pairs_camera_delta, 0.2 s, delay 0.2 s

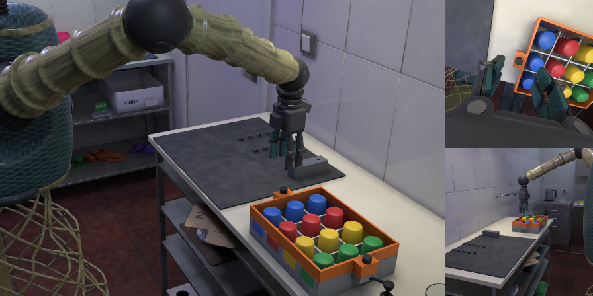R 170 24 1432, -1 90 44, 46 39 -80, 61. Base. Camera 841, 1 -90 -44

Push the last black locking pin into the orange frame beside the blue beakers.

position x=+1 y=-10 z=-5 rotation rx=-0.1 ry=-0.1 rz=+0.1 grip=-1 | base forward=+0 left=+0 turn_left=+0.0
